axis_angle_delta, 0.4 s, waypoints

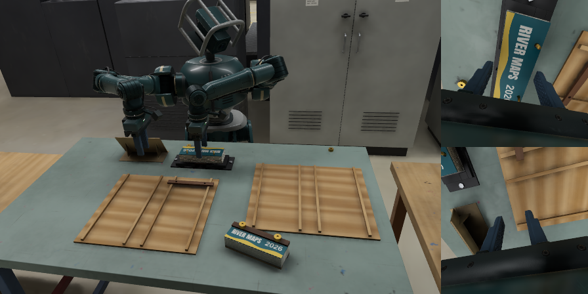R 532 -224 128, 1 0 -100, 99 -17 1, 36. L 445 -37 61, 0 -1 -100, 98 -18 0, 70. Base. Camera 1509 87 696, -86 -4 -51, -1 100 -7

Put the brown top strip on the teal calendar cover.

right position: 2.1 5.2 -0.2
left position: 0.0 0.7 2.1; gripper: 4.2
base: 0.0 0.0 0.0
